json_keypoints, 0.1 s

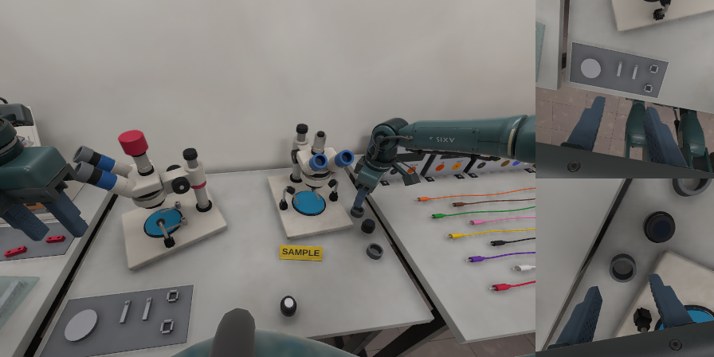R 536 -334 837, 4 1 -100, -69 73 -2, 54. L 340 261 1041, 0 -1 -100, -2 -100 1, 44. Base. Camera 114 -10 1302, 75 -9 -66, -12 -99 0
{"right": {"points": [531.3, -335.1, 956.6, 561.6, -360.7, 837.5, 510.9, -307.1, 836.0]}, "left": {"points": [340.0, 261.6, 1161.2, 339.5, 229.0, 1041.4, 340.9, 292.7, 1041.0]}, "base": [0.0, 0.0, 0.000]}

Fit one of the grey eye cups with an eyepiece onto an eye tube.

{"right": {"points": [538.5, -336.2, 945.8, 564.6, -362.9, 825.9, 512.5, -310.7, 825.6]}, "left": {"points": [339.6, 261.8, 1161.3, 339.1, 229.1, 1041.5, 340.4, 292.8, 1041.1]}}
